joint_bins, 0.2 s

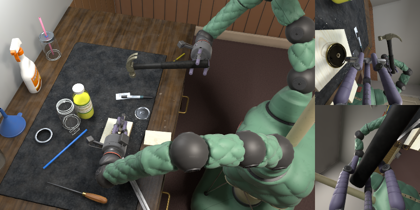R joints 8 27 16 107 65 95 71, 404 -8 224, -28 94 20, 70 34 -62, 49. L joints 36 35 10 87 62 77 150, 578 291 105, 41 -89 -20, 37 -3 93, 22. Torso joints 47. Camera 141 778 1114, 29 -51 -81, -87 -50 0

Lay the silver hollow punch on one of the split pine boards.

147 133 123 117 122 134 146 98 125 116 129 136 119 116 116 0 128
